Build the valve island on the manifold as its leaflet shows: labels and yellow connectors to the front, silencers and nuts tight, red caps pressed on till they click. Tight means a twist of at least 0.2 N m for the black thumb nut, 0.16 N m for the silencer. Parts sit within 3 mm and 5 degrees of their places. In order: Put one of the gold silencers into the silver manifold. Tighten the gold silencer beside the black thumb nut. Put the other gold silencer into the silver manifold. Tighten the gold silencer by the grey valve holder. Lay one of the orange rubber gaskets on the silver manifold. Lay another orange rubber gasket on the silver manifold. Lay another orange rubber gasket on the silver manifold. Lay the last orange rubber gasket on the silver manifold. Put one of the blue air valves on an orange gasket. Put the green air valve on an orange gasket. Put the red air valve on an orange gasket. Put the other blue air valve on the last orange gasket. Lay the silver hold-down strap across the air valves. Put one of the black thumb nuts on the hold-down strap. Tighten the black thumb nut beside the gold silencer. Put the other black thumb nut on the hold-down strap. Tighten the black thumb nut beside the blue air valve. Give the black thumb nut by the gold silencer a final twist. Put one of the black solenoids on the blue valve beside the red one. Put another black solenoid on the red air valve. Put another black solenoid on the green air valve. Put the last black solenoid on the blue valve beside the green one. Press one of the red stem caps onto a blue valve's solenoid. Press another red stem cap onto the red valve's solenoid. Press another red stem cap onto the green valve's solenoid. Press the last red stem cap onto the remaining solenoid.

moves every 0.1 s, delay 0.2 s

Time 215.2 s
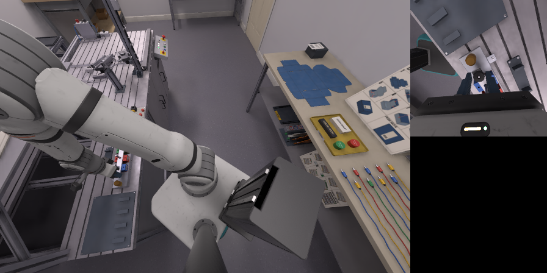C561 R392669291500600501402499519032e437529287

R500500500500443500500
R500500500500443499500
R500500500500443499500
R500500500500443500500
R500499500500444500500
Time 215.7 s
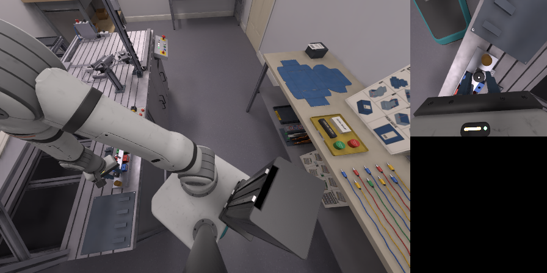C561 R392669291500600500434500425032e437529287

R500499500500444500500
R500500500500443500500
R501500500500443500500
R500500500500443500500
R500500500500444500500
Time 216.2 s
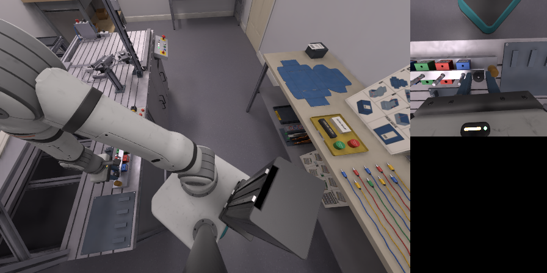C561 R392669291500600500531500405032e437529287

R500500501500444500500
R500500500500443500500
R500500500500446500500
R500500500501459500500
R501500501500474501500
